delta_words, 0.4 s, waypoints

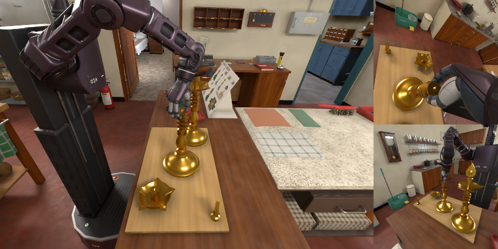R -6 307 543, 16 97 16, -67 23 -71, 29, tips 11 19 104, 20 58 105, 5 64 106, -8 35 47, -18 34 43. Base. Camera 1395, 2 55 84, 100 -3 0

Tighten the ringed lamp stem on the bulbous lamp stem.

R right 1 down 1 away 2 tipaway 1 ccw 45 open 14t501493500i500510500m500503499r500499505l500499502 B500500500
